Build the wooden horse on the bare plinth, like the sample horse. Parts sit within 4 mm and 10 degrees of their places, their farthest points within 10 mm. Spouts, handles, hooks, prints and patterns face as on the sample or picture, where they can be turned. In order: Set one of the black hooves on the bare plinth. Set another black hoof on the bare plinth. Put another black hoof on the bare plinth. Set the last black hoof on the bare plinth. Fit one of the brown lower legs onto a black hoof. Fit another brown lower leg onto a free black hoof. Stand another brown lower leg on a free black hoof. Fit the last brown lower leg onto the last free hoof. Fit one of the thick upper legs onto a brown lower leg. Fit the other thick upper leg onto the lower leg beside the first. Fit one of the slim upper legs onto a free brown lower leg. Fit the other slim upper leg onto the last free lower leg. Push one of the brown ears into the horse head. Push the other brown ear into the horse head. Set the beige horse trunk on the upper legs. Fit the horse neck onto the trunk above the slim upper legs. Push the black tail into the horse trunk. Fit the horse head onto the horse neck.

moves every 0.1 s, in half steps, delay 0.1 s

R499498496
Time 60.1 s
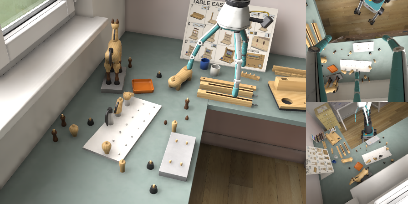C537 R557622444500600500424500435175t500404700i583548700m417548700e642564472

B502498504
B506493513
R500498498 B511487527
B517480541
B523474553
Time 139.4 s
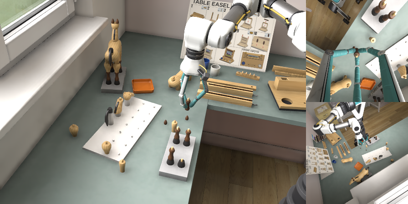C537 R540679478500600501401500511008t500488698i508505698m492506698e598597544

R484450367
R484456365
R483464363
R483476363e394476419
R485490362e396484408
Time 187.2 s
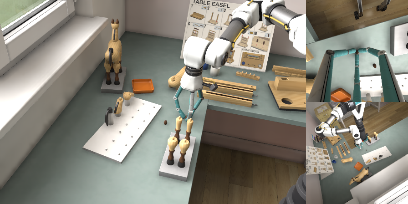C537 R543700487500600500414500448010t500490699i509506699m489506699e609608548

R488480502
R473462505498498502500
R440448516498496502500
R413446523498494502500e464476491
R392448529498492502500e450474485
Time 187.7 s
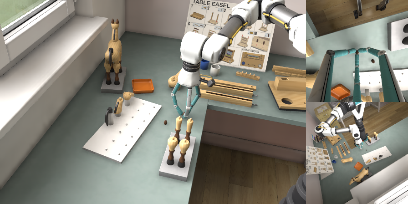C537 R537694489499600499415499447010t500490699i509506699m489506699e606606547

R382452531497492505500e443476481
R380454532497492505500
R378458534499492504500
R376460534499492504500
R378462534499492506500
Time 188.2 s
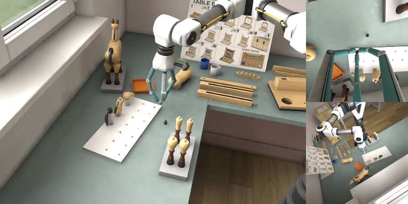C537 R511685496497600497418496442010t500490699i509506699m489506699e592601541

R378466534497494507500e429490461
R384472533499494506500e428492457
R403486527499494504500e437498459
R428500518e451506467
R461506510
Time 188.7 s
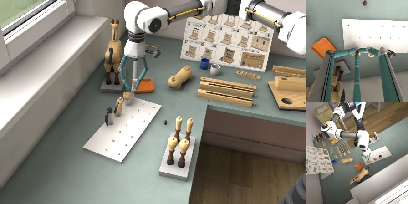C537 R486679503495600495422493438010t500490699i509506699m489506699e577600533

hold
hold
hold
R502498498500500502500i497498499m504499499
hold
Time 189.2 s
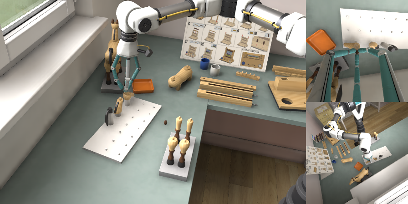C537 R482680504494600495422492438010t500490699i509506699m489506699e576600532

hold
R500502498505500495500
R499506496510500490500
R497510494
R499510494
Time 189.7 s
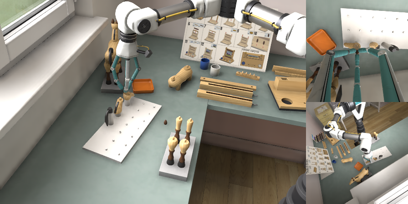C537 R482682505497600498422496438010t500490699i509506699m490507699e573600529

R502508498
hold
hold
hold
R502500498t500501499i497499499m502498499
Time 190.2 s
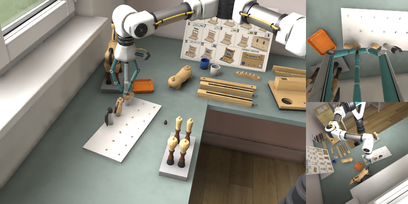C537 R482683504498600499422498438009t500490699i509506699m490507699e572601529

Rt500501500i499500500m501499500
Rt500499500i501500500m499500500
Rt500499500i502501500m499501500
R500490498502500498500t500498500i502501500m498502500
R499484496t500498500
